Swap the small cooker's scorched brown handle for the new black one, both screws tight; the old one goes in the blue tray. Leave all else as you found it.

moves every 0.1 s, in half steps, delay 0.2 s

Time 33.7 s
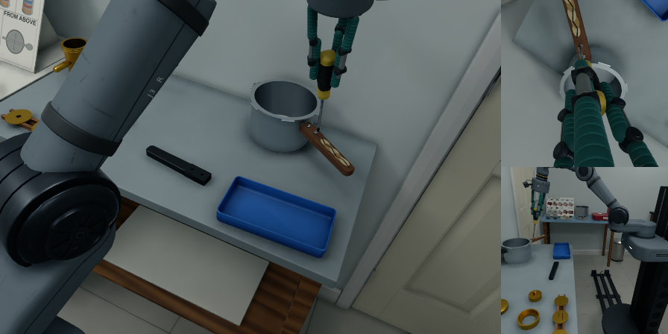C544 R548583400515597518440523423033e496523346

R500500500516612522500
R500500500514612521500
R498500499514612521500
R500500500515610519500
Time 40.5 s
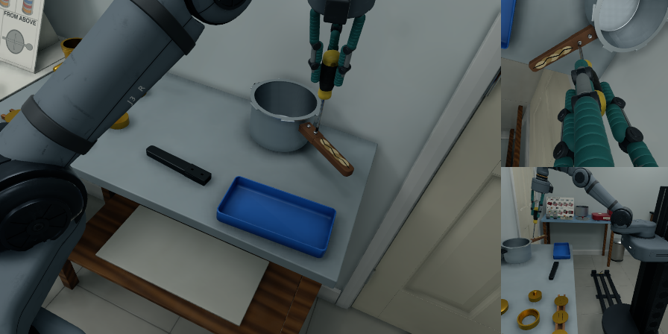C544 R548583400514597518434495575032e495530350

R498510499488412485500
R500510500483392480500
R502510501481386479500
R503510499481384479500
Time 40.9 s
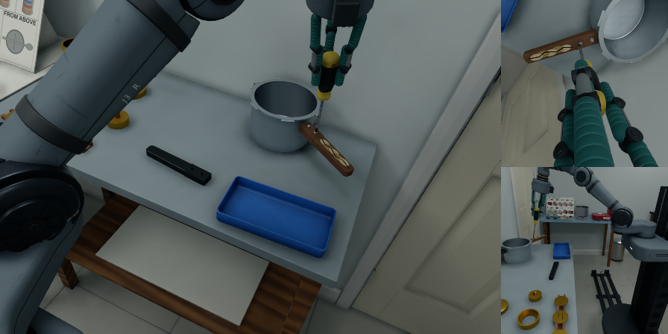C544 R547584399515597519411505545032e494529349

R503510499482386477500
R502510501482386477500
R502508501481386477500
R503510499480386478500e504496500
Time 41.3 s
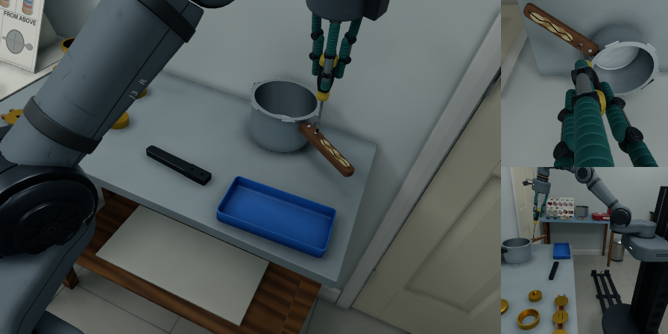C544 R547584399515597520409521463032e494525347

R504510497481386479500e505496498
R503506499484388478500
R501506498482388477500
R500506500481386479500
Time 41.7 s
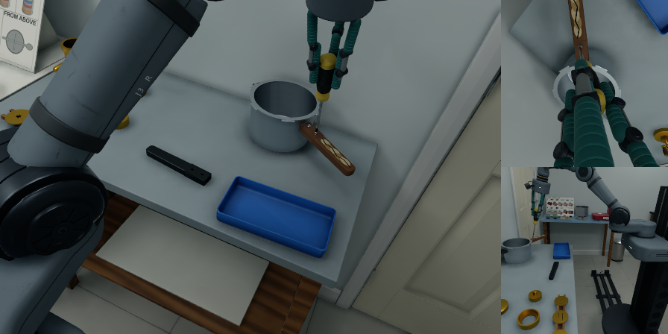C544 R548584400515597519461523411032e495523346

R500506500481386479500
R501506498481386479500
R499506497480386478500
R502506496480386478500
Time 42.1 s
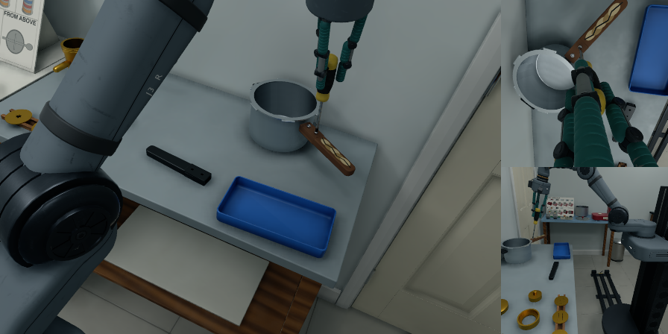C544 R548584400515597520553509416032e496520344

R502504496482386477500
R503504495482388477500
R502504496481388477500
R503504499481388477500
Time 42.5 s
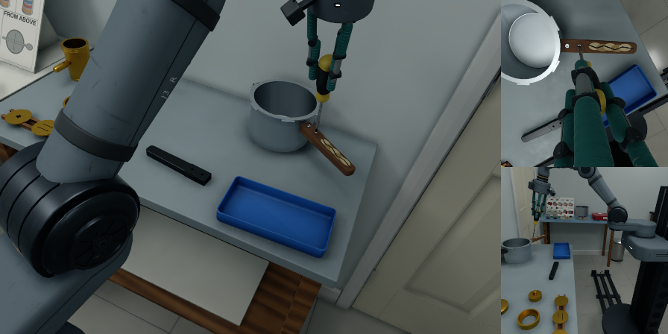C544 R547584400514597520598490483032e498519342

R503502499482388477500
R501504498482388477500
R501504498483388476500
R500504500482388477500
